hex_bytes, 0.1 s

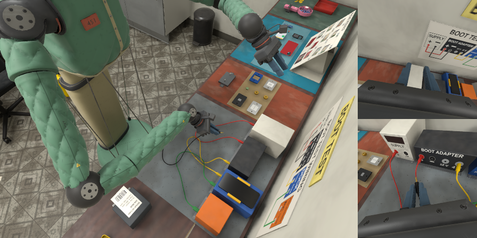R 176 964 571, 71 70 -4, -7 1 -100, 10. L 390 620 639, 65 59 -48, -59 0 -81, 32. Base. Camera 1058, -1 83 56, 100 1 0

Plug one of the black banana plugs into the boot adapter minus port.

85883D8A1705805903FF6800800800800800800B45800800800
